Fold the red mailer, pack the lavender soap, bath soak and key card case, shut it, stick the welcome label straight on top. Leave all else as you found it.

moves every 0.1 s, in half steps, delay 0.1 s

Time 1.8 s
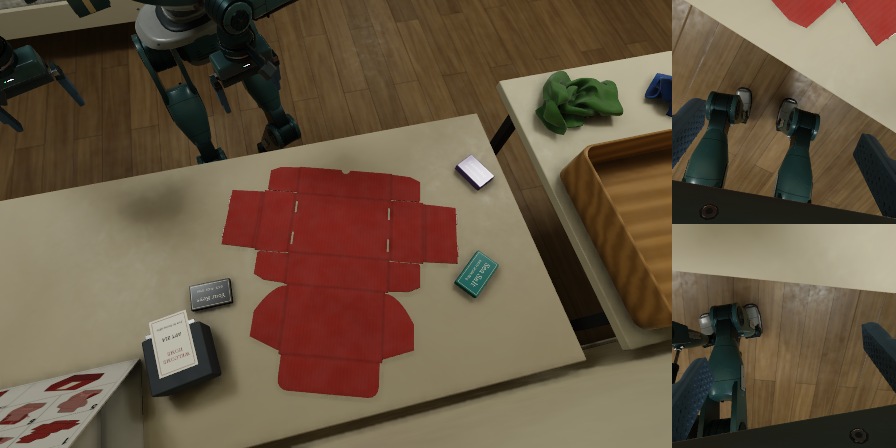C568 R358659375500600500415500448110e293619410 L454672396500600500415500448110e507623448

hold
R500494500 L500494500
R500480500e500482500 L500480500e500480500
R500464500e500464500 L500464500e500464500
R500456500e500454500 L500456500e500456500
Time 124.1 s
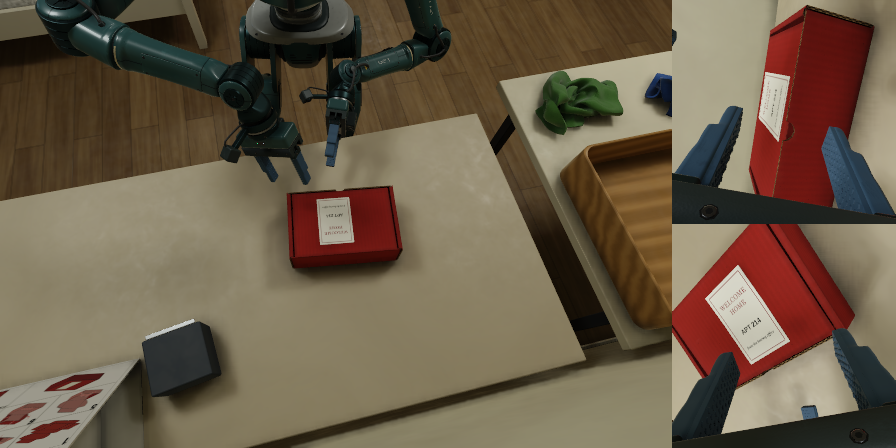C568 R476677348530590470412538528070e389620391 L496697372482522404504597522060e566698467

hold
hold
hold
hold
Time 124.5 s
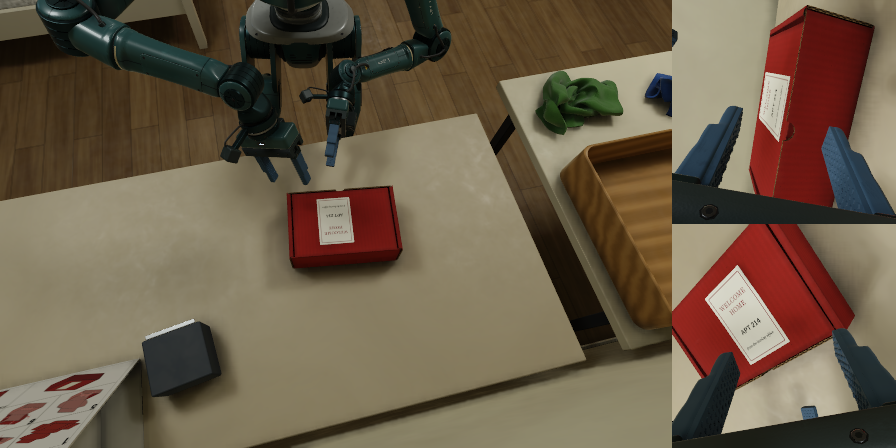C568 R476677348530591470412538529070e389620391 L496697372482522404504597522060e566698467

hold
hold
hold
hold
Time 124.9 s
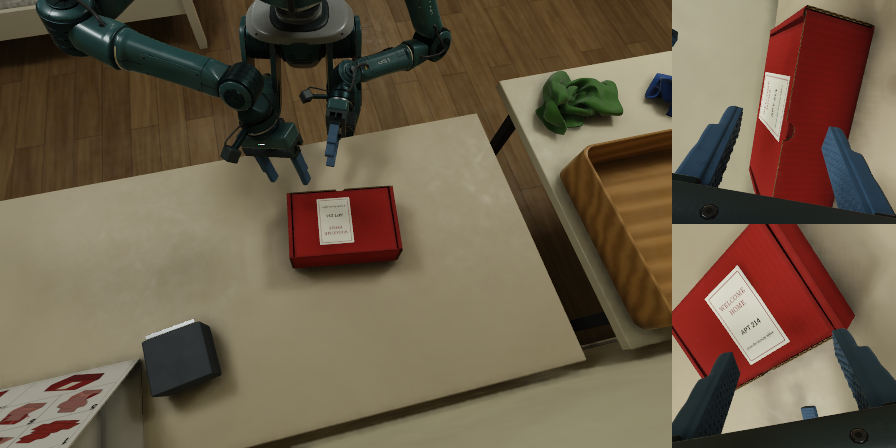C568 R476677348530591470412538529070e389620391 L496697372482522404504597522060e566698467

done
